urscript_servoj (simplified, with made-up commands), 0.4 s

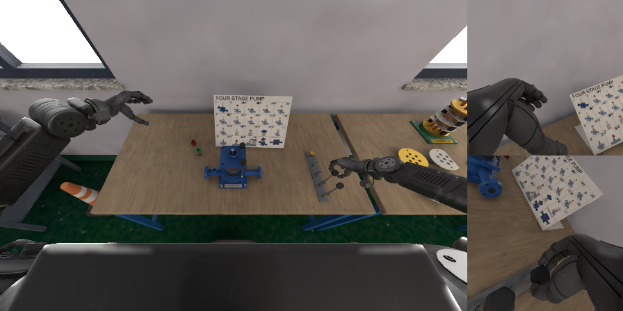R joints 46 79 -87 82 132 -21 -64, 434 -457 963, 0 0 -100, 87 50 0, 26, tips 13 20 104, 20 59 105, 5 59 105, -8 34 55, -18 33 50. L joints 6 69 -2 120 69 -41 37, 515 280 1244, 30 -50 -82, -94 0 -34, 65, tips 12 0 104, 18 -78 105, 3 -78 105, -11 -79 102, -23 -80 90. Torso joints 934. Base. Head 0 57. Camera 123 0 1590, 54 0 -84, 0 -100 0
right: servoj([0.8037, 1.3721, -1.5216, 1.4370, 2.3043, -0.3609, -1.1243])
right: rq_move(171)
right: set_thumb([0.013, 0.020, 0.104])
right: set_index([0.020, 0.059, 0.105])
right: set_middle([0.005, 0.059, 0.105])
right: set_ring([-0.008, 0.034, 0.055])
right: set_little([-0.018, 0.033, 0.050])
left: servoj([0.1083, 1.2002, -0.0362, 2.1017, 1.2000, -0.7120, 0.6416])
left: rq_move(49)
left: set_thumb([0.012, 0.000, 0.104])
left: set_index([0.018, -0.078, 0.105])
left: set_middle([0.003, -0.078, 0.105])
left: set_ring([-0.011, -0.079, 0.102])
left: set_little([-0.023, -0.080, 0.090])
set_torso([0.934])
set_base([0.000, 0.000, 0.0000])
set_head([0.0000, 0.9988])

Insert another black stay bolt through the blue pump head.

right: rq_move(228)
right: set_thumb([0.013, 0.023, 0.104])
right: set_index([0.020, 0.054, 0.105])
right: set_middle([0.005, 0.055, 0.105])
right: set_ring([-0.009, 0.034, 0.055])
right: set_little([-0.018, 0.033, 0.049])
left: set_ring([-0.011, -0.078, 0.102])
set_base([0.000, 0.000, -0.0001])
